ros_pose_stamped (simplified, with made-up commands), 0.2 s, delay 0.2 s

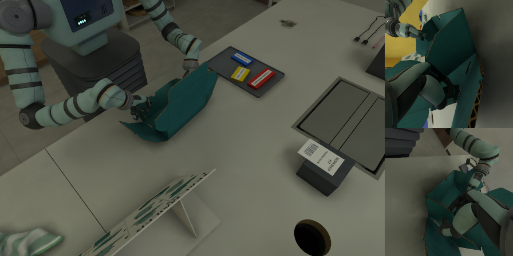R 423 -98 802, 12 0 -99, 1 100 0, 11, tips 14 23 91, 15 55 91, 6 37 62. L 495 103 775, 57 0 -82, 2 100 1, 0, tips 14 -30 91, 16 -42 92, 6 -38 50. Base. Camera 953 -413 1470, -41 45 -79, 76 65 -3
right_pose: {position: {x: 0.4227, y: -0.0979, z: 0.8016}, orientation: {x: 0.005, y: 0.998, z: 0.000, w: 0.059}}
right_gripper: {position: 0.0105}
right_thumb: {thumb_x: 0.0142, thumb_y: 0.0226, thumb_z: 0.0907}
right_index: {index_x: 0.0147, index_y: 0.0549, index_z: 0.0915}
right_middle: {middle_x: 0.0056, middle_y: 0.0366, middle_z: 0.0625}
left_pose: {position: {x: 0.4946, y: 0.1026, z: 0.7751}, orientation: {x: 0.008, y: 0.955, z: 0.002, w: 0.296}}
left_gripper: {position: 0.0000}
left_thumb: {thumb_x: 0.0140, thumb_y: -0.0302, thumb_z: 0.0908}
left_index: {index_x: 0.0162, index_y: -0.0416, index_z: 0.0919}
left_middle: {middle_x: 0.0056, middle_y: -0.0381, middle_z: 0.0498}
base: {forward: 0.0000, left: 0.0000, turn_left: 0.000}

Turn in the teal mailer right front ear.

right_pose: {position: {x: 0.4237, y: -0.0978, z: 0.8009}, orientation: {x: 0.005, y: 0.998, z: 0.000, w: 0.059}}
right_gripper: {position: 0.0033}
right_thumb: {thumb_x: 0.0145, thumb_y: 0.0259, thumb_z: 0.0907}
right_index: {index_x: 0.0152, index_y: 0.0474, index_z: 0.0915}
right_middle: {middle_x: 0.0055, middle_y: 0.0366, middle_z: 0.0628}
left_pose: {position: {x: 0.4970, y: 0.1030, z: 0.7682}, orientation: {x: 0.009, y: 0.958, z: 0.000, w: 0.287}}
left_thumb: {thumb_x: 0.0193, thumb_y: -0.0476, thumb_z: 0.0795}
left_index: {index_x: 0.0191, index_y: -0.0274, index_z: 0.0798}
left_middle: {middle_x: 0.0051, middle_y: -0.0377, middle_z: 0.0531}
